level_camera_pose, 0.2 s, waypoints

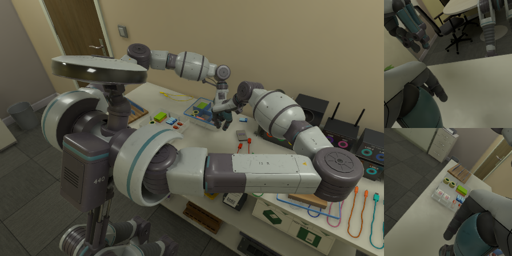R 110 739 869, 1 100 0, -82 0 57, 2, tips 21 42 153, 24 74 155, 9 54 93. L 112 825 1032, -2 100 -1, -3 1 100, 45, tips 21 -13 153, 21 -102 155, 9 -55 93. Base. Camera 943, -3 65 76, 100 5 0
R527685467501600500418500557002t500500500i500500500m500500500 L528706508498600499497501600045t500500500i500500500m500500500 B500500500

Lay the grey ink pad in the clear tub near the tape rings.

R527685467501600501418500557002 L543710505499600499495501600044i500501500
